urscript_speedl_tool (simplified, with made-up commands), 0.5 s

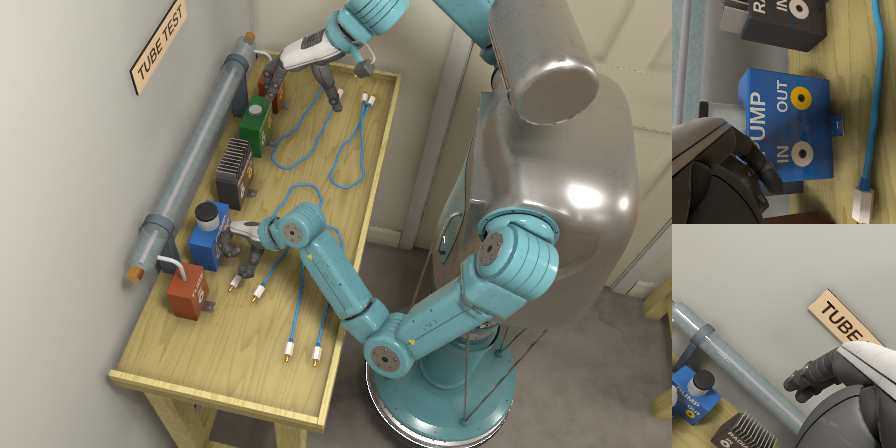R -20 692 750, 0 100 0, -98 0 21, 96, tips 15 -12 123, 21 106 124, 4 106 125. L -161 1033 624, -44 82 -38, 66 0 -75, 20, tips 17 -21 107, 17 -68 107, 6 -44 74. Base. Camera 1108, 4 81 58, 100 -5 0

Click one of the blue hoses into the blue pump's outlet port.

right: speedl(in_tool([0.000, 0.000, 0.000, 0.00, 0.00, 0.00]), a=5)
right: rq_move(0)
right: set_thumb([0.000, 0.000, 0.000])
right: set_index([0.000, 0.000, 0.000])
right: set_middle([0.000, 0.000, 0.000])
left: speedl(in_tool([0.018, -0.002, 0.027, 0.01, 0.00, -0.01]), a=5)
left: rq_move(216)
left: set_thumb([-0.001, -0.004, -0.001])
left: set_index([-0.001, 0.002, 0.000])
left: set_middle([0.001, 0.000, 0.000])
set_base([0.000, 0.000, 0.000])
